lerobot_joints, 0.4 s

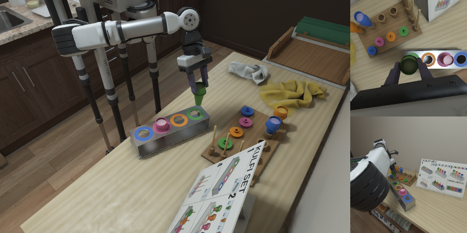R joints 85 104 -69 133 -83 86 62, 623 -98 1064, 33 -7 -94, -19 -98 1, 43. Torso joints 648. Base. Camera 970 -626 1553, -46 53 -71, 76 65 -2
{"j1.pos": 85.2, "j2.pos": 104.4, "j3.pos": -69.3, "j4.pos": 132.8, "j5.pos": -82.8, "j6.pos": 85.9, "j7.pos": 62.1, "grip.pos": 39, "t1.pos": 647.6, "forward.pos": 0.0, "left.pos": 0.0, "turn_left.pos": 0.0}

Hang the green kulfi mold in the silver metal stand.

{"j1.pos": 88.0, "j2.pos": 103.3, "j3.pos": -69.6, "j4.pos": 136.2, "j5.pos": -83.4, "j6.pos": 85.6, "j7.pos": 63.2, "grip.pos": 30, "t1.pos": 647.7, "forward.pos": -0.1, "left.pos": -0.3, "turn_left.pos": 0.0}
